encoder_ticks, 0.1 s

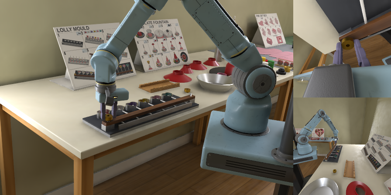R joints -26 39 -10 109 3 38 46, 521 158 847, -1 0 -100, -74 -67 0, 27. Torso joints 490. Base. Camera 145 1149 1303, 22 -91 -34, -96 -26 7
1751,2494,1933,3291,2078,2481,2570,27,490,0,0,2048

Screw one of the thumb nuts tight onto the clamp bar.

1700,2506,1848,3285,2167,2506,2775,21,490,0,0,2048
